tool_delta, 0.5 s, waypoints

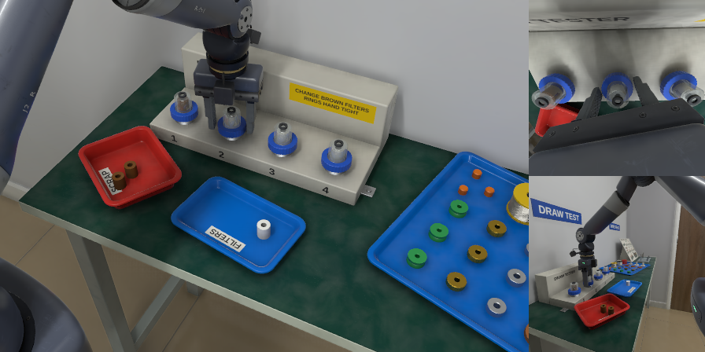R -59 663 790, 0 100 1, 98 0 -18, 60. Base. Camera 722, 0 71 70, 100 0 0

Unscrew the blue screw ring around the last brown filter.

R501501490500500502507 B500500500
